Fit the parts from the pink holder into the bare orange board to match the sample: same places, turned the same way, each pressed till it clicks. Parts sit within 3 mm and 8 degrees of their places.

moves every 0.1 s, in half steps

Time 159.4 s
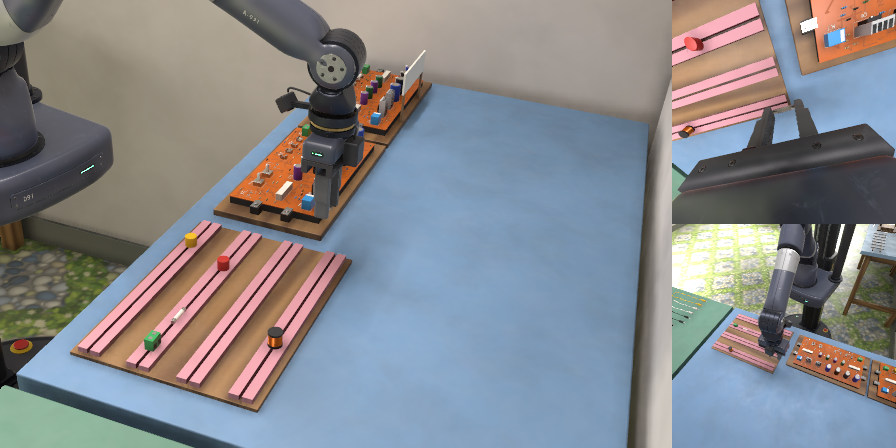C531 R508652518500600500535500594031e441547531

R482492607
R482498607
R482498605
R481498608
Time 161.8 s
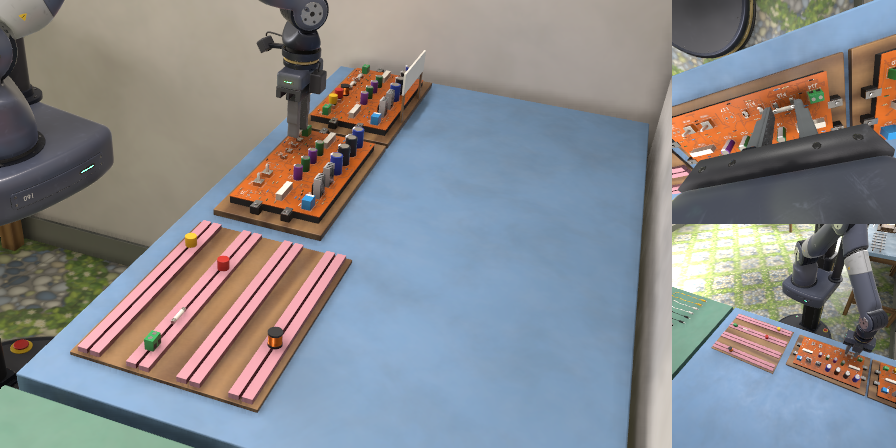C531 R495661600499600500535500594031e437547574

R497504499
R497510499
R497512499
R497510499
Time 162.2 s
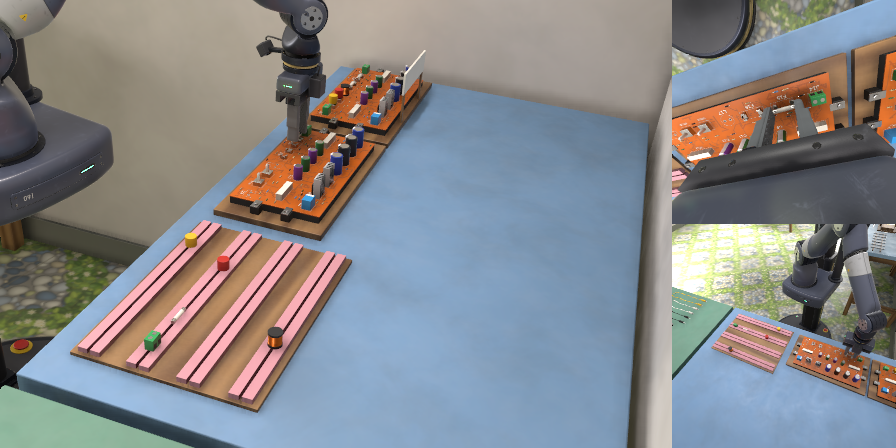C531 R495664600499600500535500594031e438548575

R499510498
R499508498
R497508499
R497510499
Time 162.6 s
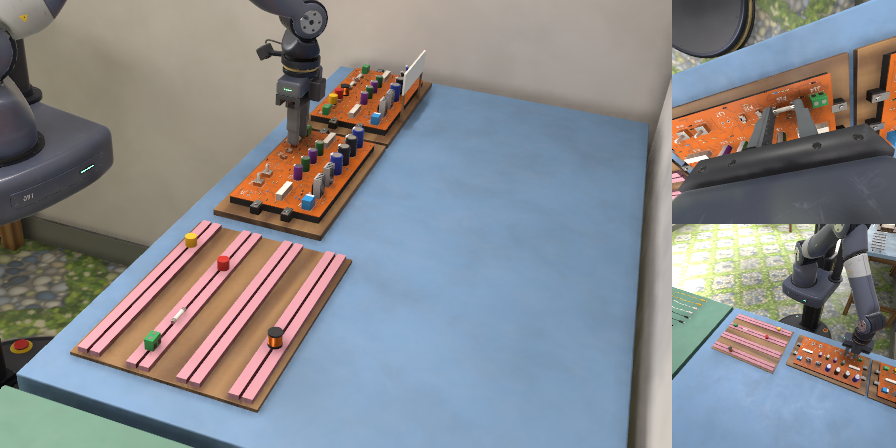C531 R495665600500600500535500594031e439549575

hold
hold
R497504499
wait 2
R497502499
R497498499500500500510
